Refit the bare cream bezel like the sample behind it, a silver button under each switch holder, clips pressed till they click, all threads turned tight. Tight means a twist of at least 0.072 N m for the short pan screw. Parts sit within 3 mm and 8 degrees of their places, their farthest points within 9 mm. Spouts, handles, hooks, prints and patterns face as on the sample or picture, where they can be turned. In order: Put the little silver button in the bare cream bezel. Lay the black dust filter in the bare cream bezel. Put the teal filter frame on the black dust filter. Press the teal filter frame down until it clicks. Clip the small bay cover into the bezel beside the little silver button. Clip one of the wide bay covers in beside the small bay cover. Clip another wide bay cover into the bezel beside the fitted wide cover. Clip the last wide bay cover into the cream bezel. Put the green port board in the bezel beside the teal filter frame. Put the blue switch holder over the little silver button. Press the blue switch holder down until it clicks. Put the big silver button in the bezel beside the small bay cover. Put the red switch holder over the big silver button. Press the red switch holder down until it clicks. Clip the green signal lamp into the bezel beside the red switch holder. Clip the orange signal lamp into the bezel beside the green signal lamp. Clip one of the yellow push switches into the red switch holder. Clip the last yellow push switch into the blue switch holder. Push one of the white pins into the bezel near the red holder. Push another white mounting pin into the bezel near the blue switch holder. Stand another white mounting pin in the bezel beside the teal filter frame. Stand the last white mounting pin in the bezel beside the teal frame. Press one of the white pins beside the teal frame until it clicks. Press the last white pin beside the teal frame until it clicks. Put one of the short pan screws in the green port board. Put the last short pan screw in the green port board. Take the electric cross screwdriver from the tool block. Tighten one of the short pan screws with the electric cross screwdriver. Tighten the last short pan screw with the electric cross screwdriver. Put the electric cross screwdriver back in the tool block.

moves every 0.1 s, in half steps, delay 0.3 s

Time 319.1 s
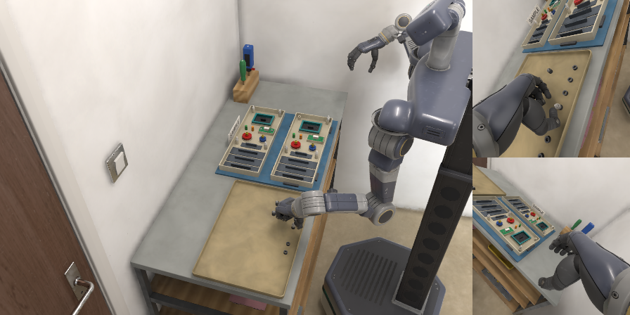C541 R620751665480597486402479500066t514506625i521587626m504587625r488588622l472589609e684766636 L533800502500600500550500414011t517472607i518435608m506457575r490460566l479461560e604787502

L501514498
hold
hold
Lt500495500i500505500
hold
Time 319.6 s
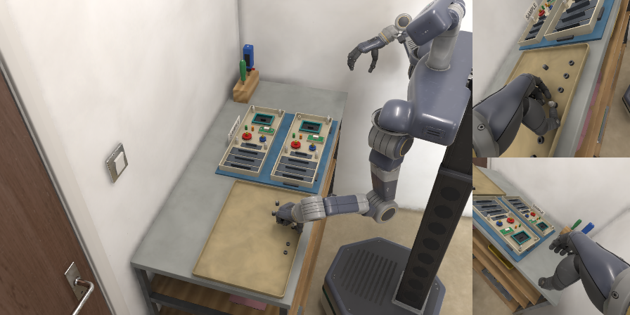C541 R620751665480597486402479500066t514506625i521587626m504587625r488588622l472589609e684766636 L534806502500600500550500414011t517472607i518435608m506457575r490460566l479461560e606787505

Li500506500
Li501506500
Lt500499500i501506500
Lt500498499i501506499
Lt500500498i500502498m500500499r500500499
Lt501497497i501503497m500500498r500499498l500500498
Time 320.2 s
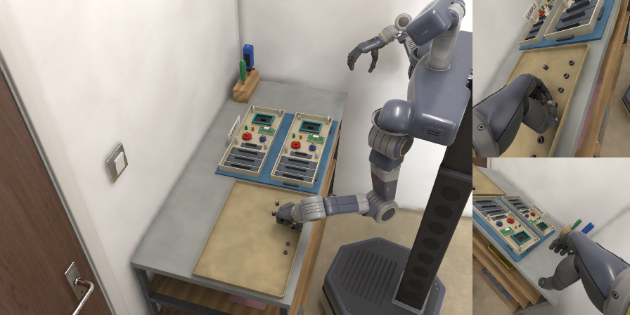C541 R620751665480597486402479500066t514506625i521587626m504587625r488588622l472589609e684766636 L534806502500600500550500414003t517467607i518441608m506457575r490460566l479461560e606787505

Lt501494496i501505496m500500497r500500497l501500497
Lm500500497r500500497
Lt500494498i501507497m500500497r500500497l501499497
Lm500500497r500500497
Lm500500497r500500497l500500498
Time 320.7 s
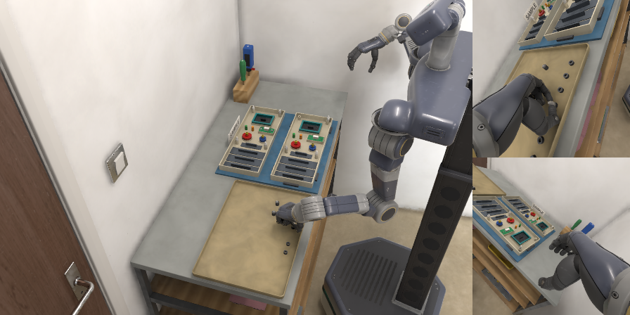C541 R620751665480597486402479500066t514506625i521587626m504587625r488588622l472589609e684766636 L533806502500600500550500414001t518466606i519444608m506457573r490460564l479461558e606787505

Lm500500497r500500497l500500498
hold
L501496498t501494497m500500497r500499497l500499498
L501480498
L500458503
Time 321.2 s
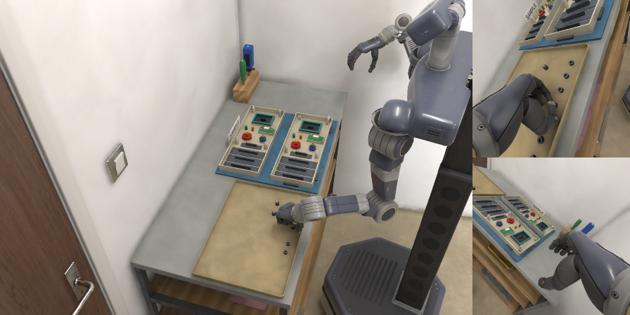C541 R620751665480597486402479500066t514506625i521587626m504587625r488588622l472589609e684766636 L534806502500600500550500414001t518466606i519444608m507457568r490460560l479460554e606787505

L503438521m500499498r499499499l500499499
L505430546
L511444574501502498500
L514466595m500499499r500499499l500500499
L515482607500502500500
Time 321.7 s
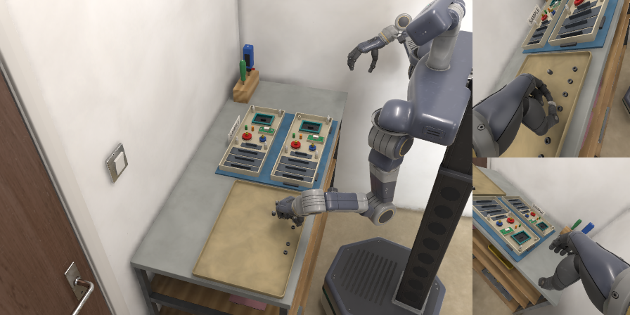C541 R620751665480597486402479500066t514506625i521587626m504587625r488588622l472589609e684766636 L534798504500600500550500414001t518466606i519444608m507456565r490459557l478459552e603787502

L516492608
L516498608
L515500607502502501500
L515500607
L515500607e461498481
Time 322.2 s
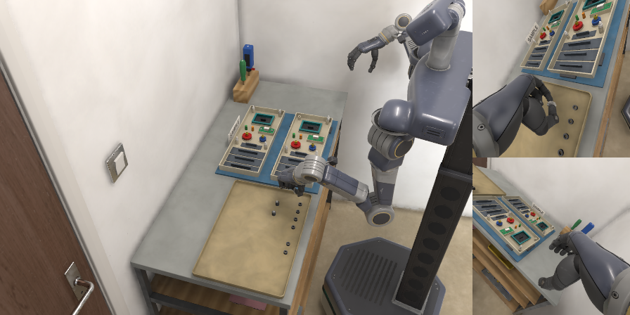C541 R620751666480597486402479500066t514506625i521587626m504587625r488588622l472589609e684766636 L537789530500600499549499413001t518466606i519444608m507455563r490458556l478458551e604787501

L515500607503502500500
L514500604
L516498608
L516498608500502500500
L515500607
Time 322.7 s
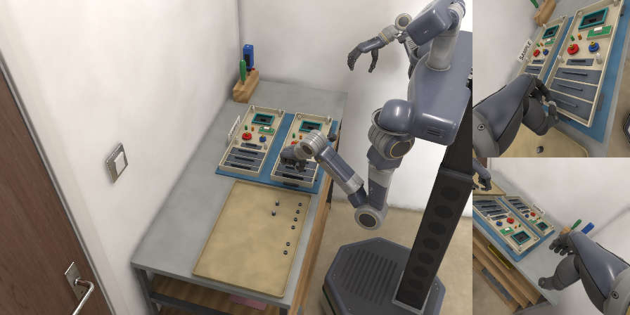C541 R620751666480597486402479500066t514506625i521587626m504587625r488588622l472589609e684766636 L541789560500600499548499412001t518466606i519444608m507455563r490458556l478458551e596786498

L515500607
L515498607503502500500
L515498607
L515498607
L513498608502502501500
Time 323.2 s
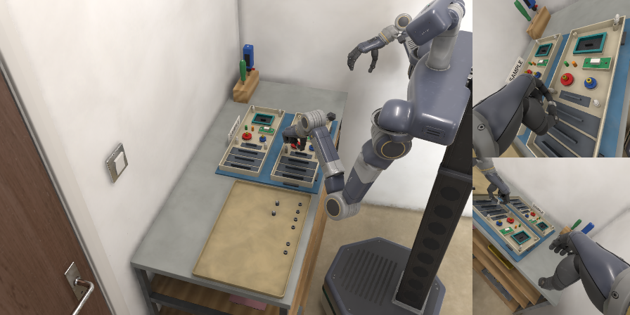C541 R620751666480597486402479500066t514506625i521587626m504587625r488588622l472589609e684766636 L546789590500600499546499411001t518466606i519444608m507455563r490458556l478458551e572781504

L513498608
L513498605
L513498605e487448583
L513502605503502500500
L512510604
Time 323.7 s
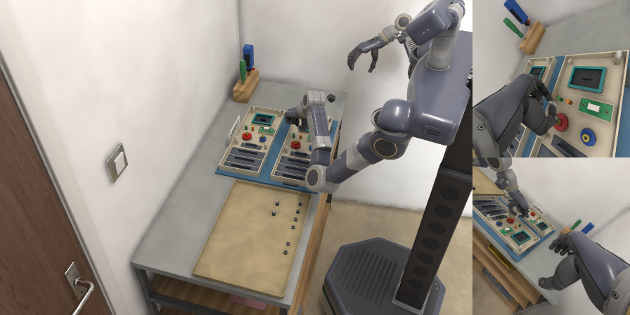C541 R620751666480597486402479500066t514506625i521587626m504587625r488588622l472589609e684766636 L551789620500600499544499410001t518466606i519444608m507455563r490458556l478458551e560770525

L512520597
L509532570
L503536539
L498524514
L497508500
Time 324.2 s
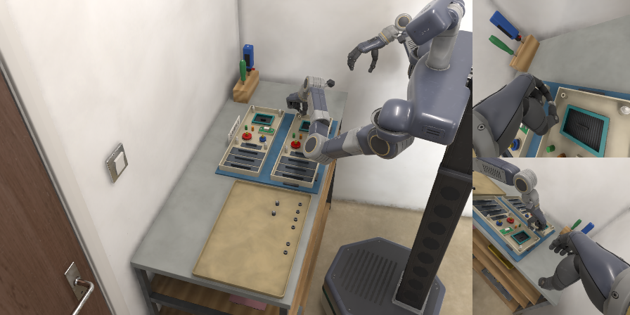C541 R620751666480597486402479500066t514506625i521587626m504587625r488588622l472589609e684766636 L555792649500600499543499410001t518466606i519444608m507455563r490458556l478458551e562756548

hold
L498498496500502500500
L500498497
hold
L500500497
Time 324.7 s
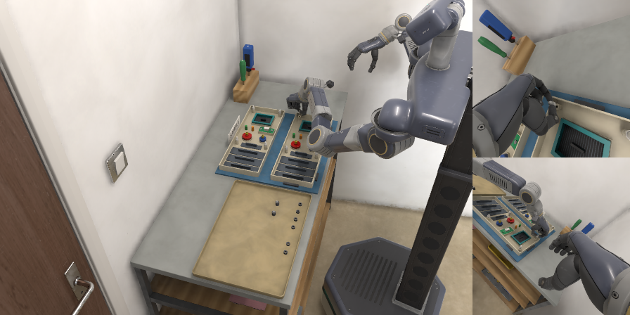C541 R620751665480597486402479500066t514506625i521587626m504587625r488588622l472589609e684766636 L556797655500600500543500410001t518466606i519444608m507455563r490458556l478458551e565754552

L498504496505500497500
L498510496510500495500
L498510496
L500506497i501508495r500499500
L501506496
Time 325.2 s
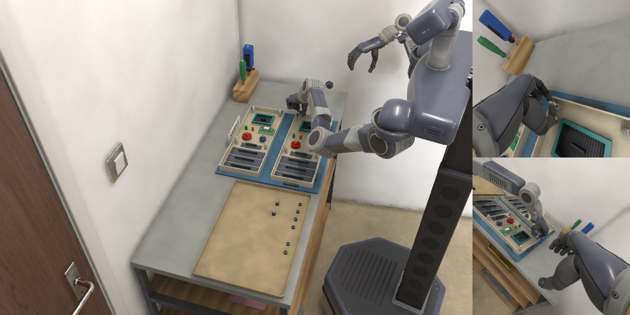C541 R620751666479597486402479500066t514506625i521587626m504587625r488588622l472589609e684766636 L556798655501600502543501410001t518466606i519444608m507455563r490458556l478458551e564755551

L503506497
hold
L501502496
hold
hold
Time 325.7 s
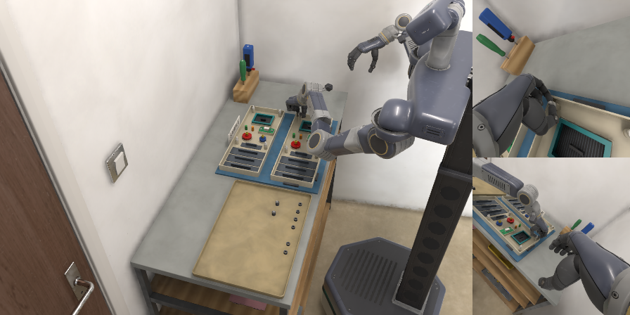C541 R620751666479597486402479500066t514506625i521587626m504587625r488588622l472589609e684766636 L556800655502600504543503410001t518466606i518444608m507455563r490457556l478458551e564757550

L500500497t500497499i501504498
L500498497t499500500i500501500
Lt500502500i500498500
Lt500503500i499497500
Lt500504500i499496499
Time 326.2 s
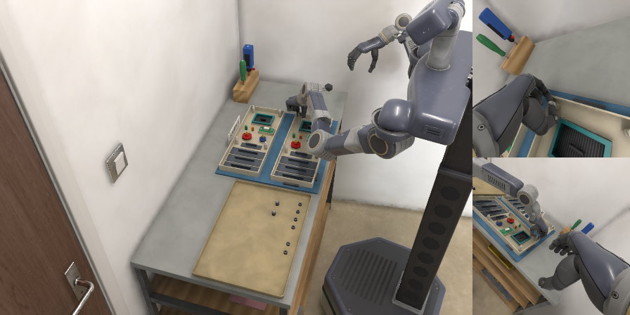C541 R620751666479597486402479500066t514506625i521587626m504587625r488588622l472589609e684766636 L556800655502600504543503410002t518466606i519444608m507455563r490457556l478458551e564757550

Lt500508500i499491500m500501503r500501502l500501501
Lt500506501i499491500m500501507r500500504l501502505
Lt499503500m500502507r500501504l500501504
L503494497m500501507r500503504l501502504
L503476497r500502504l501501504
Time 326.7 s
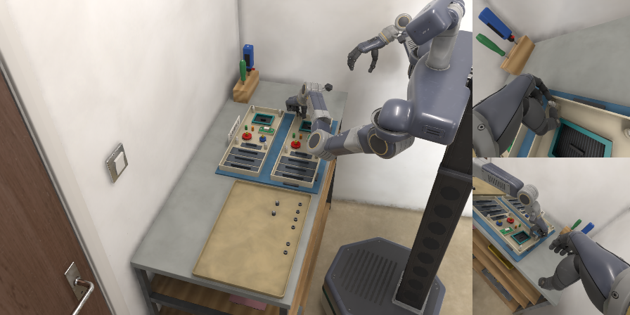C541 R620751666480597486402479500066t514506625i521587626m504587625r488588622l472589609e684766636 L555800654502600504543502410012t518473606i518436608m507456565r490458557l478459551e564757550

L500458497m500499503r500501505l501500504
L501448498496500502500
L503452500492500504500
L503468500495500503500r500500501l500500501
Lm500500501
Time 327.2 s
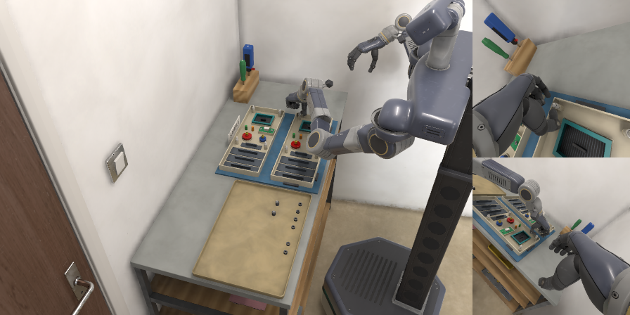C541 R620751666480597486402479500066t514506625i521587626m504587625r488588622l472589609e684766636 L556794654502600503543502410015t517474606i517432608m507457573r490460564l479461558e564756550

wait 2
Lt504498501i500496502m500500501
Lt525486503i499483509m499501515r500501505l500500501
Lt543467496i501456507m497471545r498491535l499500516
Lt544450482i506439492m497418543r494449553l492479540
Lt522443470i507450484m499399512r493405530l483435536
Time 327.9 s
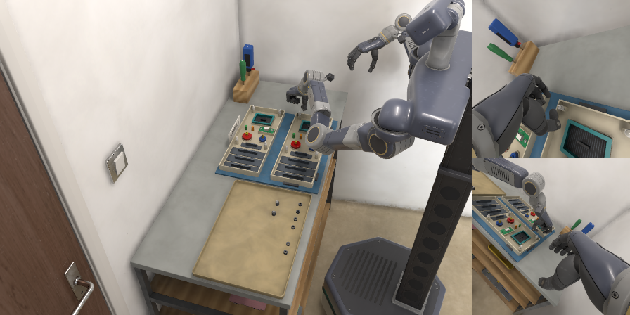C541 R620751666480597486402479500066t514506625i521587626m504587625r488588622l472589609e684766636 L556789654500600500543500410016t518474607i517431609m507456575r490460566l479461560e563752553

Lt494451470i509471482m501426485r495412500l481421509
Lt487471479i505489490m501469482r499451482l487441485
Lt494490491i503503502m500493495r500486490l497478485
Lt501505505i499544520m500525515r500506504
Lt499517516i495588503m500580513r503554517l503522513
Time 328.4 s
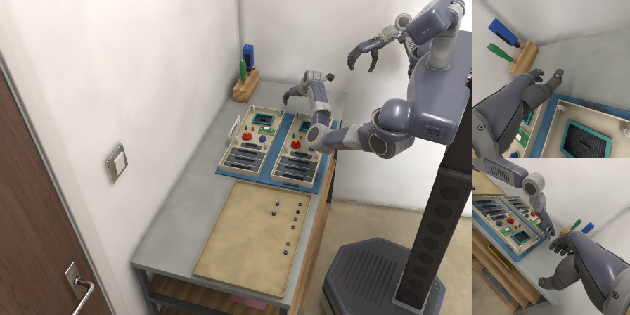C541 R620751666480597486402479500066t514506625i521587626m504587625r488588622l472589609e684766636 L556789655500600500543500410033t567408582i524362602m504359613r483375614l462402603e563752553

Lt488527523i495586465m501603472r506594490l512565510
Lt476529520i497551449m501574444r506585450l518579477
Lt479519513m501527450r504542440l513554453
Lt487511505l508516459
Lt496505502i500500494m500500493r500499489l503500483
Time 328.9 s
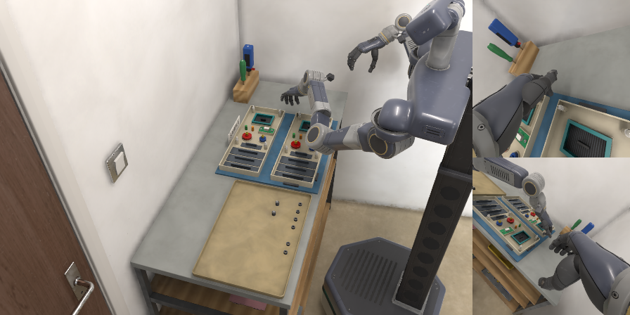C541 R620751666480597486402479500066t514506625i521587626m504587625r488588622l472589609e684766636 L556789655500600500543500410000t556413590i522446602m505434618r487420619l465409603e563752553

Lt499503500i500499496m500499495r500500497l501499495
L506510492500502500500t502501499i500499497
L516528484500504500500t499501499l500500499
L522540480500506500500t499500500e500522482
L525538479500506500500
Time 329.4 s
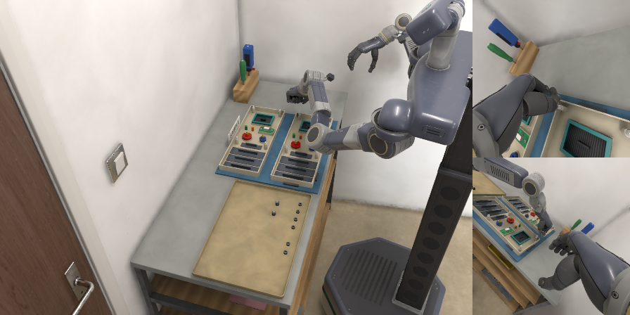C541 R620751666480597486402479500066t514506625i521587626m504587625r488588622l472589609e684766636 L556789655500600500543500410000t535434602i521458565m505460566r490462559l478463556e563752553

L520530483500504500500
L511520491
L504512495
L501512496
L500514497
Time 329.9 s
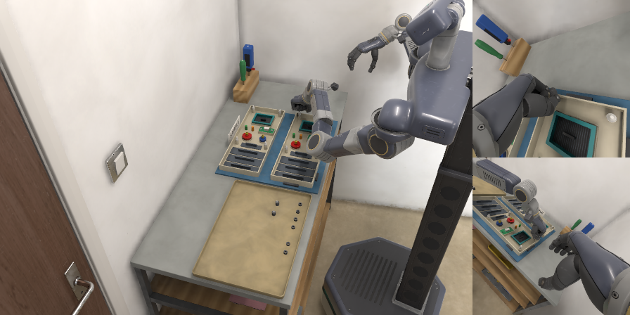C541 R620751665480597486402479500066t514506625i521587626m504587625r488588622l472589609e684766636 L561798651500600500539500408000t535435602i521458564m505459564r490463559l478463555e564758548

L501518496
L501524493
L499532492
L498534490
hold
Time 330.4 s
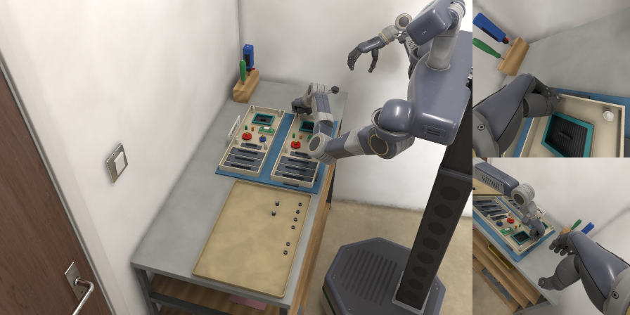C541 R620751665479597486402479500066t514506625i521587626m504587625r488588622l472589609e684766636 L561801651500600501538501408000t535435602i521458564m505460564r490463559l478463555e565759548

hold
hold
L499504492
L504484493m500499502
L526464488
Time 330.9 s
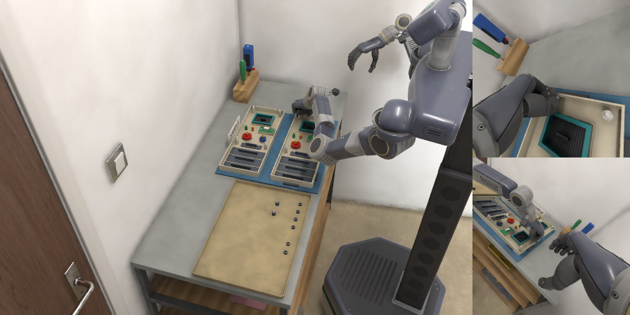C541 R620751665479597486402479500066t514506625i521587626m504587625r488588622l472589609e684766636 L561802651499600502538503408000t535435602i521458564m505460563r490463559l478463555e565760547

L555450478
L578464469m500500499
L591484467
L590498468e518516494
L583508470e517514496
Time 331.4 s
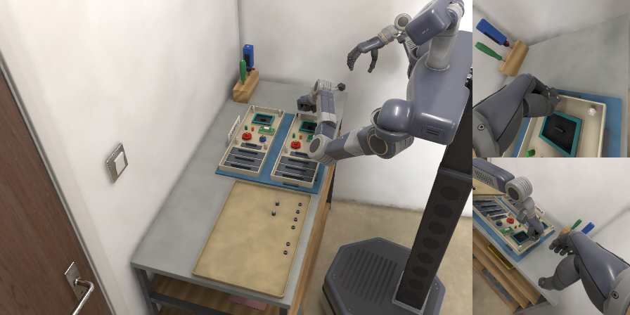C541 R620751666480597486402479500066t514506625i521587626m504587625r488588622l472589609e684766636 L569795648500600500539500408000t535435602i521458564m505459565r490463559l478463555e565760547

L562518476
L540524484
L521520491
L507514495
L497512497
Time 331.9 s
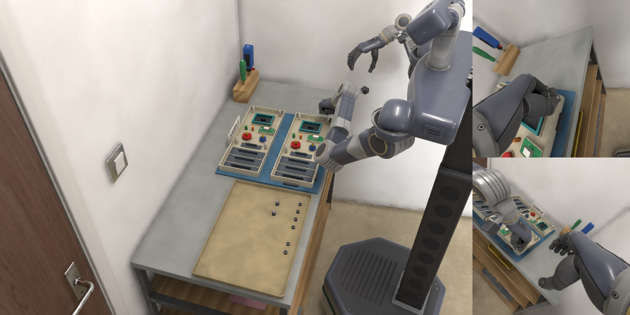C541 R620751666479597486402479500066t514506625i521587626m504587625r488588622l472589609e684766636 L590797640500600500539500408000t535435602i521458564m505459564r490463559l478463555e570765545

L494512498
L495514496m500501500
L497522495
L498528493m500500501
L499532492
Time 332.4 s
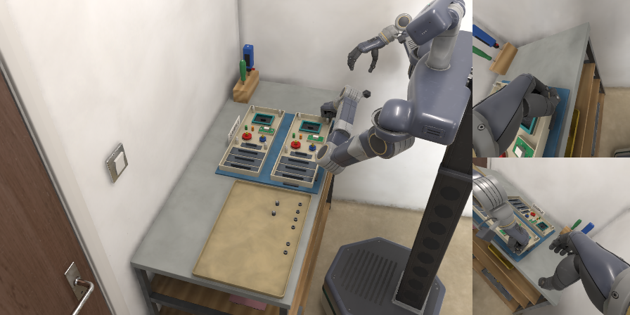C541 R620751665480597486402479500066t514506625i521587626m504587625r488588622l472589609e684766636 L591800640500600500538500408000t535435602i521458564m505459563r490463559l478463555e571767544

L498532490
hold
Lm500499502
hold
L499520492
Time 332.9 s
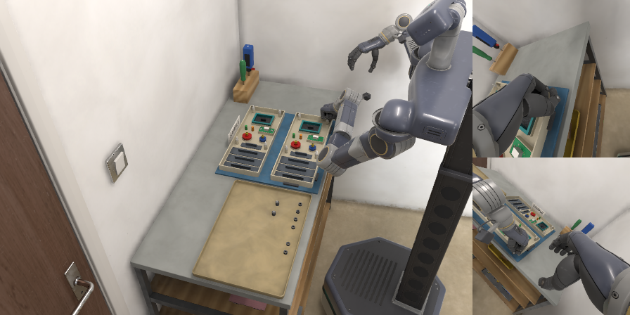C541 R620751665479597486402479500066t514506625i521587626m504587625r488588622l472589609e684766636 L590802640499600502538503408000t535435602i521458564m505461563r490463559l478463555e572768543

L499502492m501498502
L496480489m501498502
L481462463
L466454432m500501500
L457468409m499501499e480528431
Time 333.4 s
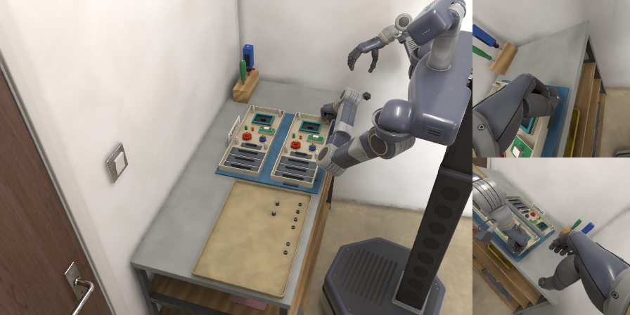C541 R620751666479597486402479500066t514506625i521587626m504587625r488588622l472589609e684766636 L590802639499600500538501408000t535435602i521458564m506459565r490463559l478463555e572768543

L452482402e487532419
L452490402
L452490402
L452488402
L452486402
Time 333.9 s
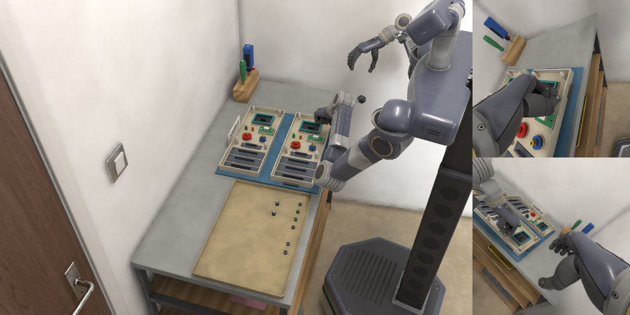C541 R620751665479597486402479500066t514506625i521587626m504587625r488588622l472589609e684766636 L580794620500600501539500408000t535435602i521458564m505460564r490463559l478463555e568774529

L454488403
L455488407
L464488422e543514458
L472492443
L487496468
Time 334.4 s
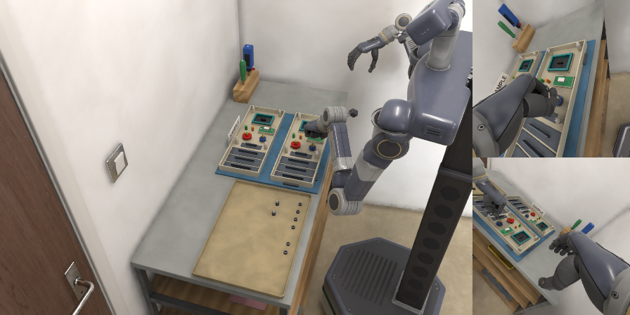C541 R620751665479597486402479500066t514506625i521587626m504587625r488588622l472589609e684766636 L567791594501600500539500408000t535435602i521458564m505460564r490463559l478463555e578783507

L496498489
L500500497
hold
hold
hold
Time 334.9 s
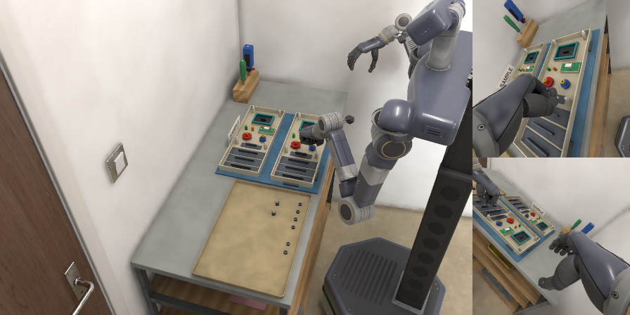C541 R620751666480597486402479500066t514506625i521587626m504587625r488588622l472589609e684766636 L562789584500600500538500408000t535435602i521458564m505460564r490463559l478463555e586785500

Lt500501501i500503503
Lt499513511i500506525m501500501
Lt495537522i500488552m501499505r500500501l500500501
Lt490560521i499449557m501499506r500499503l501499502
Lt485558510i496433536m500498507r500498506l501499502
Lt486541499i496449506m500498505l501500502
Lt489521496i496478496m500498504
